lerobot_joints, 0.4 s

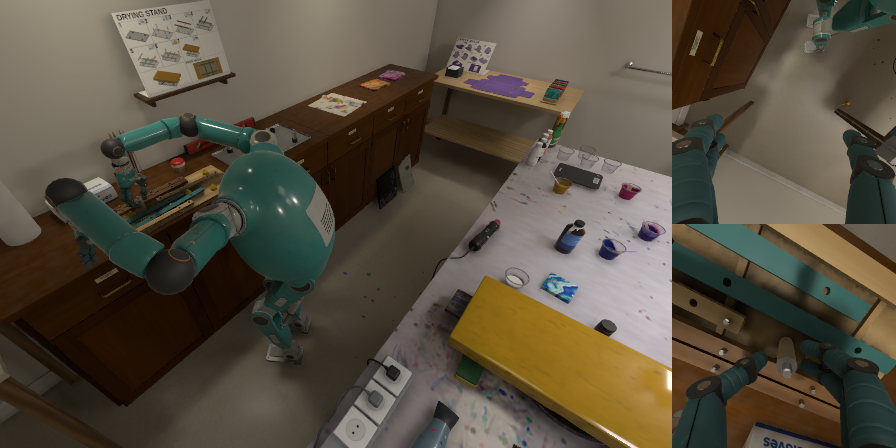R joints 120 35 -76 75 100 -93 -24, 546 1 197, 0 0 -100, 0 100 0, 35, tips 0 -27 145, 12 26 147, -12 26 146. L joints 97 132 -46 122 -53 104 -155, 276 424 343, 1 0 -100, -100 0 -1, 126, tips 0 75 145, 12 -74 146, -12 -74 147. Torso joints 409. Base. Camera -396 893 1007, 11 -73 -67, -99 -16 0
{"right_j1.pos": 119.7, "right_j2.pos": 35.4, "right_j3.pos": -76.3, "right_j4.pos": 74.5, "right_j5.pos": 99.5, "right_j6.pos": -93.1, "right_j7.pos": -24.5, "right_grip.pos": 28, "right_thumb_x.pos": 0.0, "right_thumb_y.pos": -26.7, "right_thumb_z.pos": 145.1, "right_index_x.pos": 11.5, "right_index_y.pos": 26.0, "right_index_z.pos": 146.8, "right_middle_x.pos": -11.5, "right_middle_y.pos": 25.6, "right_middle_z.pos": 146.4, "left_j1.pos": 96.9, "left_j2.pos": 132.0, "left_j3.pos": -46.3, "left_j4.pos": 121.5, "left_j5.pos": -52.6, "left_j6.pos": 104.4, "left_j7.pos": -155.4, "left_grip.pos": 100, "left_thumb_x.pos": 0.0, "left_thumb_y.pos": 75.2, "left_thumb_z.pos": 145.5, "left_index_x.pos": 11.5, "left_index_y.pos": -73.7, "left_index_z.pos": 146.4, "left_middle_x.pos": -11.5, "left_middle_y.pos": -74.0, "left_middle_z.pos": 146.6, "t1.pos": 408.9, "forward.pos": 0.0, "left.pos": 0.0, "turn_left.pos": 0.0}

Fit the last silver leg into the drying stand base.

{"right_j1.pos": 119.6, "right_j2.pos": 35.5, "right_j3.pos": -76.3, "right_j4.pos": 74.5, "right_j5.pos": 99.5, "right_j6.pos": -93.1, "right_j7.pos": -24.5, "right_grip.pos": 15, "right_thumb_x.pos": 0.0, "right_thumb_y.pos": -17.2, "right_thumb_z.pos": 145.1, "right_index_x.pos": 11.5, "right_index_y.pos": 15.5, "right_index_z.pos": 146.8, "right_middle_x.pos": -11.5, "right_middle_y.pos": 16.1, "right_middle_z.pos": 146.4, "left_j1.pos": 96.8, "left_j2.pos": 132.0, "left_j3.pos": -46.3, "left_j4.pos": 121.6, "left_j5.pos": -52.6, "left_j6.pos": 104.4, "left_j7.pos": -155.3, "left_grip.pos": 100, "left_thumb_x.pos": 0.0, "left_thumb_y.pos": 75.1, "left_thumb_z.pos": 145.4, "left_index_x.pos": 11.5, "left_index_y.pos": -74.0, "left_index_z.pos": 146.6, "left_middle_x.pos": -11.5, "left_middle_y.pos": -74.0, "left_middle_z.pos": 146.6, "t1.pos": 408.9, "forward.pos": -0.1, "left.pos": 0.1, "turn_left.pos": 0.0}
